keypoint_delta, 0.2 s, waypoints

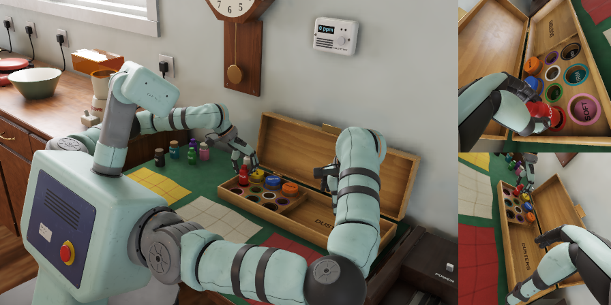R 232 530 826, 0 100 0, -5 0 100, 81, tips 13 -10 103, 18 89 104, 3 90 105. L 50 663 1190, 0 100 0, -99 0 17, 24, tips 13 -21 104, 18 -57 105, 4 -57 105. Base. Camera 733, 0 45 89, 100 0 0

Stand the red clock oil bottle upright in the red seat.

R500500500500500500500500500 L499513502516500495486500501t500492498i500505499m500504499 B500500500
